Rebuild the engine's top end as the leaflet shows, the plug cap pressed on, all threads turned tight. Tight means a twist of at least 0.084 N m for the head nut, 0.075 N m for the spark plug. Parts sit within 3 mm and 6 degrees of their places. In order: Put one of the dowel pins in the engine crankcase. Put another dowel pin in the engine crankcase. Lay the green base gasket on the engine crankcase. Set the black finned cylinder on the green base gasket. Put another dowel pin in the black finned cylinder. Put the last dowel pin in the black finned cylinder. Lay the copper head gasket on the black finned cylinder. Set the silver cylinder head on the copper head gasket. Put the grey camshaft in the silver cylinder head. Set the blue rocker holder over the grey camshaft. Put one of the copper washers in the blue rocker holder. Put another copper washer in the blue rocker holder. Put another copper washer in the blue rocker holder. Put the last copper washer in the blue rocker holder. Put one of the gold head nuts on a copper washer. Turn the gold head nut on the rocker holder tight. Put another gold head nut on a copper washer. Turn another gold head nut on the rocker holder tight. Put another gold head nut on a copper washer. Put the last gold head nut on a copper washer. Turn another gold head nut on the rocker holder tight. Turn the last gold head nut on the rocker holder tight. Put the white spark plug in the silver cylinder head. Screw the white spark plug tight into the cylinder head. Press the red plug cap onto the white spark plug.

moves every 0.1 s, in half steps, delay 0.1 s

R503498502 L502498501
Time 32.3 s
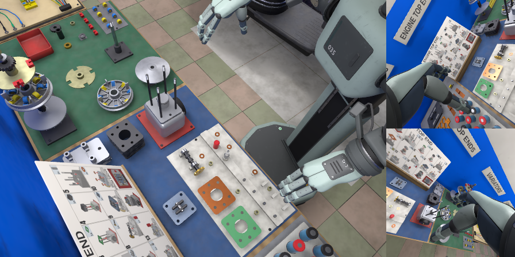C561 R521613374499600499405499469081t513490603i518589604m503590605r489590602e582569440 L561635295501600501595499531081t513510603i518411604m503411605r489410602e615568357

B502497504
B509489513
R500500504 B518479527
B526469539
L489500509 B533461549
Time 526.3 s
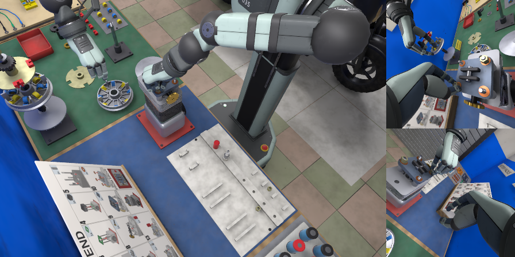C561 R442648373500600500560500420011t513523604i513556606m505537563r492534556e471592449 L480658368501600500599499486001t516471604i513452606m505463554r491464547e565582340

Lt498470485i507531482m500499499
L504498505500504500500
hold
Lt495471485
L504498505500502500500
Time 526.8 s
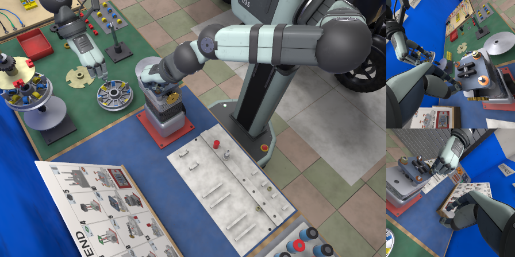C561 R442648373500600500560500420011t513523604i513556606m505537563r492534556e471592449 L480658368500600500593500463001t518471604i513452606m505462553r491464547e566584338

L505498507500508500500
L505498507500512500500
L505498507500510500500
Lt495471485i506532481
hold
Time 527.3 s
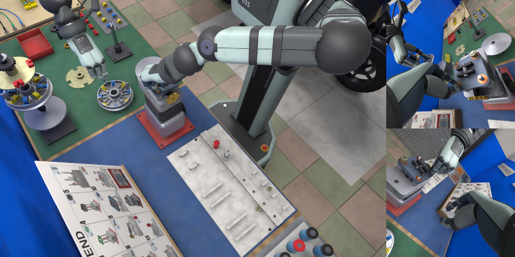C561 R442648372500600500560500420011t513523604i513556606m505537563r492534556e471592449 L480658368500600500591500458001t517471604i513452606m505462553r491464547e566584338

hold
L506498505501508498500
L505498507501514498500
L505500507500512500500
hold
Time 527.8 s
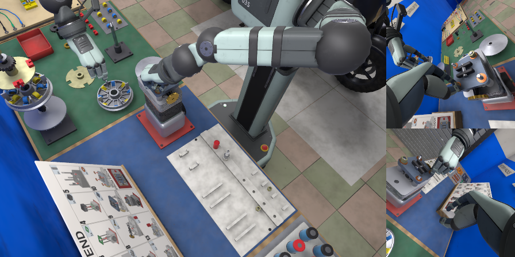C561 R442648372500600500560500420011t513523604i513556606m505537563r492534556e471592449 L481658368500600500588500453001t515470604i513451606m505462553r491464547e566584338

hold
Lt496472485i507533480
L504498505501502498500
L506498505501512498500
L506500505501520498500
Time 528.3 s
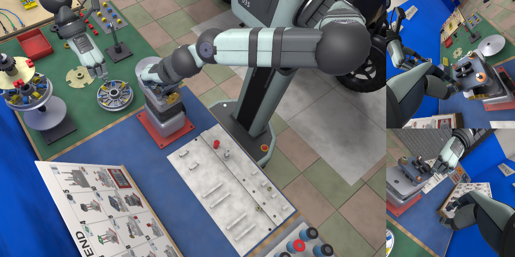C561 R442648372500600500560500420011t513523604i513556606m505537563r492534556e471592449 L481658369500600500587500451002t514471604i513452606m505462553r491464547e566585338

L505500503498526499500
L505498503498528499500
L505498503500528500500
L505498503501524498500
L505498503501516498500
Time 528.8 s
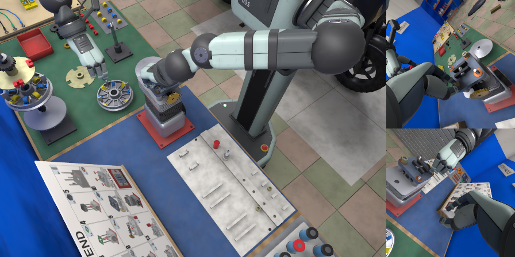C561 R442648373500600500560500420011t513523604i513556606m505537563r492534556e471592449 L481658369500600500574500433002t513471604i513452606m505462553r491464547e564585338

hold
hold
L505498503498512499500
L505500503498524499500
L506500501500530500500
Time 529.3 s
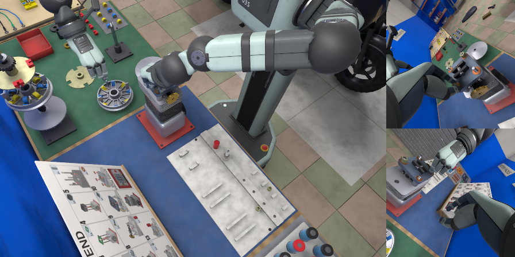C561 R442648373500600500560500420011t513523604i513556606m505537563r492534556e471592449 L481658369500600500567500426002t513471604i513451606m505462553r491464547e562585339

L506498501500528500500
L506498501499518497500
hold
hold
L504500500t499478491i505526487
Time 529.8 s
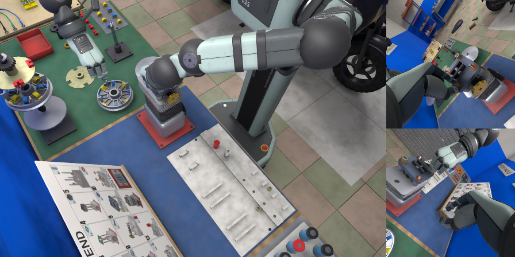C561 R442648373500600500560500420011t513523604i513556606m505537563r492534556e471592449 L481658369500600500552500415002t512471604i513452606m505462553r491464547e559585341

L503500499t499492498i502510497
Lt500501500i500499500
L503498499
L503488499
L502476501t499501500i500500499
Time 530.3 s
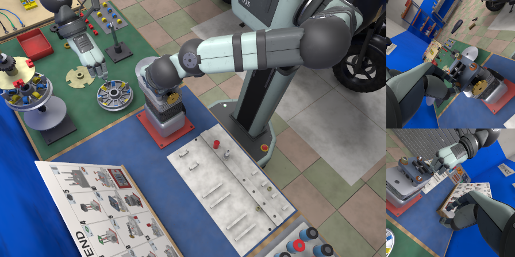C561 R442648373500600500560500420011t513523604i513556606m505537563r492534556e471592449 L481658369501600500552500415004t513472604i513449607m505462553r491464547e559586341

L502470501t499503500i500499499
L504472502t500506500i500494499m500501502r500501502e502498501
L502482501t500505500i499494500m500501503r500501504
L502494501t501502500i500497500m500501506r500501504
Lm500500504r500501505
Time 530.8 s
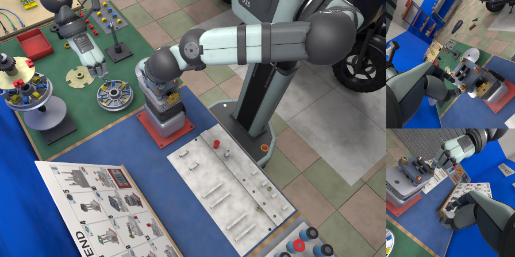C561 R442648373500600500560500420011t513523604i513556606m505537563r492534556e471592449 L481652368501600500552500415011t512477604i513445606m505463554r491465549e560584342

Lm500500502r500501504
L504496502t500501500i500499499m500500502r500501503
L507488499499496502500t500502500r500500502
L514480494499490502500i500498500m500500502
L524484488502484501500m500500502
